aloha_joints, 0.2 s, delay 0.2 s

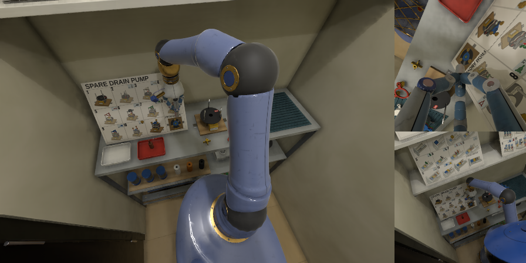R joints 3 24 28 92 -11 67 20, 509 145 172, 0 1 -100, 99 13 0, 1, tips 0 -8 146, 7 4 146, -8 5 146. Torso joints 511. Base. Head -11 55. Camera 12 137 675, 57 -11 -82, -18 -98 0
[0.054, 0.417, 0.481, 1.602, -0.197, 1.169, 0.341, 0.01, 0.000, -0.008, 0.146, 0.007, 0.004, 0.146, -0.008, 0.005, 0.146, 0.511, 0.000, 0.000, 0.000, -0.185, 0.953]

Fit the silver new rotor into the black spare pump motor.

[0.253, 0.388, 0.410, 1.631, -0.167, 1.157, 0.114, 0.00, 0.000, 0.000, 0.142, -0.003, -0.001, 0.140, 0.002, -0.001, 0.140, 0.511, 0.000, 0.000, 0.000, -0.185, 0.952]
